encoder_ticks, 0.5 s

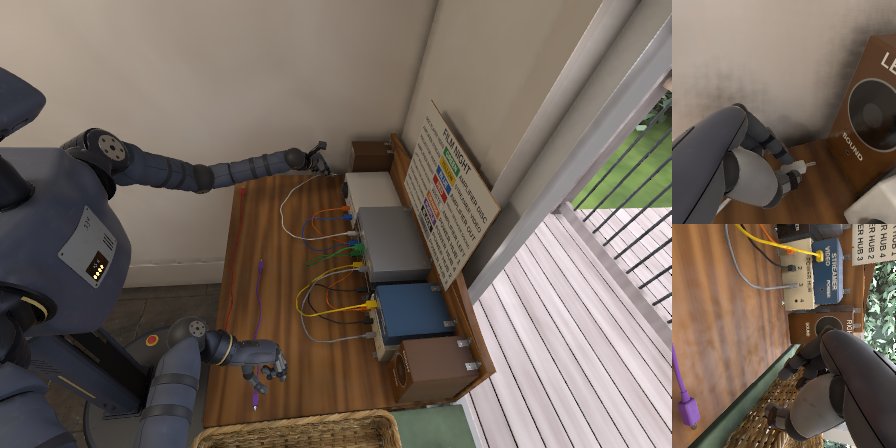R joints 70 50 -98 136 13 -93 49, 457 -207 96, 31 -55 -78, 88 47 2, 16, tips 15 25 124, 15 69 125, 6 44 74, -10 40 66, -21 39 59. L joints 30 35 -5 70 -2 -62 100, 662 568 52, 63 -2 -78, -2 -100 0, 0, tips 17 -35 124, 16 -55 125, 7 -45 63, -10 -43 56, -22 -42 51. Torso joints 678. Base. Camera 501 -439 870, 14 66 -74, 99 -12 9
2847,2623,933,3598,2192,987,2602,16,15,25,124,15,69,125,6,44,74,-10,40,66,-21,39,59,2386,2449,1996,2849,2025,1338,3188,0,17,-35,124,16,-55,125,7,-45,63,-10,-43,56,-22,-42,51,678,0,0,2048

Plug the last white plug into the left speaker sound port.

2845,2617,935,3595,2195,977,2605,16,15,25,125,15,68,125,6,44,74,-10,40,66,-21,39,59,2429,2430,1981,2784,1998,1360,3197,0,18,-46,121,18,-44,121,6,-45,62,-10,-43,56,-22,-42,50,678,0,0,2048
